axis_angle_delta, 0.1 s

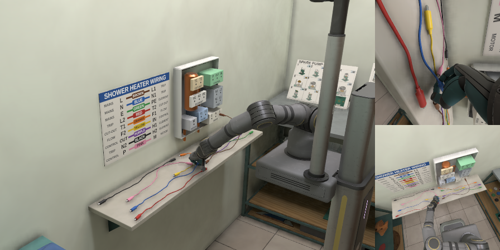R 488 141 8, 4 -58 -81, 100 7 0, 0, tips 13 34 90, 16 41 91, 6 37 53. Base. Camera -471 1410 835, 59 -72 -37, -77 -63 1

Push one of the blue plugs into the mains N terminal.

position: 0.0 0.1 -0.5; thumb: 0.2 0.5 -0.3; index: 0.1 -0.5 -0.3; middle: 0.0 0.0 0.0
